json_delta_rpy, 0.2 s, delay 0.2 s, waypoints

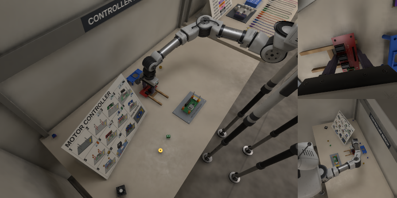R 716 372 19, 1 0 -100, 100 1 1, 59. Base. Camera 302 909 900, 34 -45 -83, -78 -63 2

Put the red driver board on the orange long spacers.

{"arm": {"position": {"x": -3.9, "y": -3.2, "z": 15.0}, "rotation": {"roll": 0.1, "pitch": -0.2, "yaw": 0.5}, "grip": 0.43}, "base": {"forward": -0.1, "left": -0.5, "turn_left": 0.0}}
